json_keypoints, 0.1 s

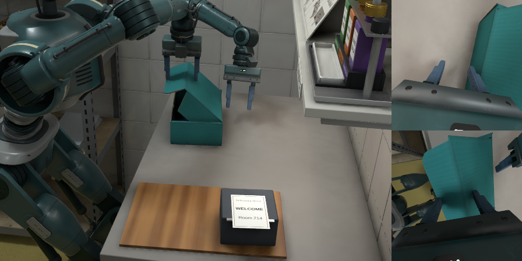R 369 116 968, 0 7 -100, 100 7 0, 73. L 542 160 867, -3 -38 -92, -99 -9 6, 55. Base. Camera 586 -1295 1555, -11 87 -48, 99 13 2
{"right": {"points": [369.7, 107.7, 1088.1, 322.7, 112.5, 968.3, 415.6, 119.5, 968.4]}, "left": {"points": [545.5, 205.6, 977.9, 505.0, 156.8, 869.3, 579.3, 163.2, 864.5]}, "base": [0.0, 0.0, 0.000]}

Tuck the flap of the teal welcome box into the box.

{"right": {"points": [373.6, 108.0, 1079.0, 329.5, 113.0, 958.2, 422.4, 119.9, 960.5]}, "left": {"points": [538.8, 204.7, 975.8, 498.7, 155.6, 867.3, 573.0, 162.3, 862.5]}, "base": [0.1, 0.0, 0.000]}
